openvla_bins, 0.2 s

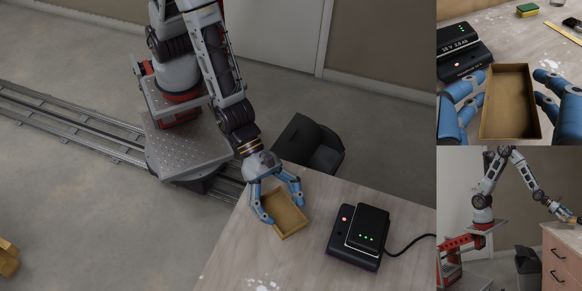R 152 151 901, 45 89 -2, -87 44 -24, 67, tips 18 -41 147, 18 42 147, -18 41 146, -18 -41 146. Base. Camera 1837, -9 -61 -79

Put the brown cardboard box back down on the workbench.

125 150 128 129 129 130 136 128 128 128 128 128 128 128 129 128 128 127 128 128 128 128
